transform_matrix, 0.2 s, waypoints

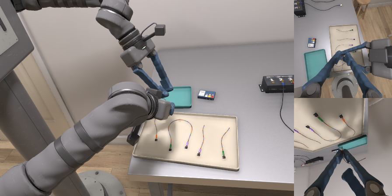R 604 -60 91, 26 70 -66, -92 39 6, 1. L 601 -56 153, 45 -21 -87, -42 -91 0, 13. Camera 663 -581 548, -18 77 -61, 98 10 -15
right matrix: -0.300 -0.918 0.259 0.604 -0.595 0.392 0.702 -0.060 -0.746 0.057 -0.664 0.091; gripper: 0.001
left matrix: 0.785 -0.423 0.453 0.601 -0.365 -0.906 -0.213 -0.056 0.501 0.002 -0.866 0.153; gripper: 0.013

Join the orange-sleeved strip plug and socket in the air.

right matrix: -0.386 -0.898 0.213 0.592 -0.575 0.415 0.706 -0.083 -0.722 0.149 -0.676 0.089; gripper: 0.000
left matrix: 0.765 -0.485 0.424 0.594 -0.433 -0.874 -0.220 -0.055 0.478 -0.016 -0.878 0.163
